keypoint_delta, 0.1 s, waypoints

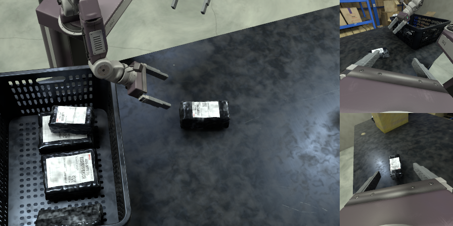R 57 1478 1016, 80 59 6, 8 0 -100, 110. L 142 1441 1374, -29 39 -88, -88 24 40, 110. Camera 1711, 4 85 53, 100 -5 0

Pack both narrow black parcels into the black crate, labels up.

R549530517503509486485508485 L500500500499500501499500500
